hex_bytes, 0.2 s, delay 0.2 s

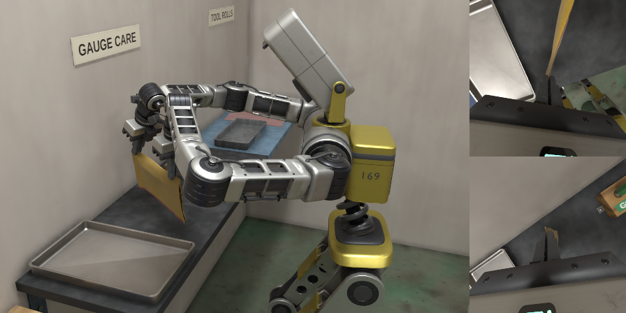R -297 511 1258, -34 89 30, 66 0 75, 2. L -163 513 1089, -13 98 16, 78 0 62, 2. Base. Camera 1553, 0 39 92, 100 -1 0

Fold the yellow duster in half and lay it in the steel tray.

7FA7F2802800800800F6B800800800800800800F4192F808949
